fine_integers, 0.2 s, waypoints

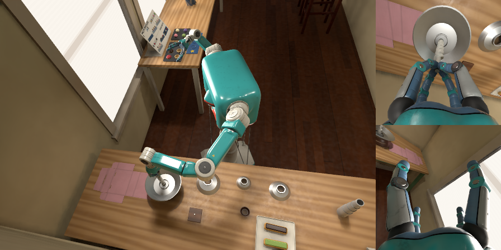R 272 -424 448, 85 51 -17, 51 -86 -2, 126, tips 0 -73 123, 72 0 123, 0 72 123, -72 0 123. L 539 362 280, 7 0 -100, -79 -62 -5, 3, tips 0 7 121, 9 0 122, 0 -10 123, -8 0 122. Base. Camera 284 909 1456, 1 -57 -82, -97 19 -15
27173,-42396,44804,-20962,-5576,-17488,12610,0,-7256,12322,7238,0,12328,0,7237,12328,-7237,0,12328,53860,36173,27978,-27989,13639,-1010,323,0,657,12147,879,0,12241,0,-1007,12277,-752,0,12166,0,0,0

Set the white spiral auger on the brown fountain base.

27159,-42407,44804,-20958,-5578,-17495,12610,0,-7253,12323,7235,0,12329,0,7235,12329,-7235,0,12329,53838,36100,27207,-27991,13643,-1022,0,100,-1643,10247,-2821,-200,8341,100,2893,8177,2648,-300,8966,-1,-1,7
